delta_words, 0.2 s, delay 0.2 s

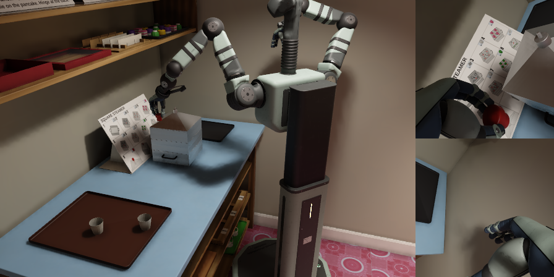R 357 345 1875, 0 100 -1, -44 1 90, 81, tips 13 -10 103, 18 89 104, 3 90 105, -11 90 102. L -241 577 1552, -1 100 0, 73 0 -69, 26, tips 13 -19 104, 20 -57 105, 5 -58 105, -9 -36 49. Base. Camera 863, -1 42 91, 100 3 0

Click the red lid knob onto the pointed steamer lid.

R right 0 tipaway 0 L right 42 up 27 away 87 cw 16 close 15t501486497i499506498m500507498r500499499 B500500500
